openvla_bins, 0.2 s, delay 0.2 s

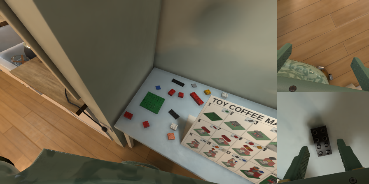R 776 371 447, 10 57 81, 29 76 -58, 52. L -331 619 598, -33 67 67, -40 -74 54, 110. Base. Camera 1361, 0 -59 -81

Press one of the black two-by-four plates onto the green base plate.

128 129 130 129 128 128 121 128 128 128 128 128 128 255 128 128 128
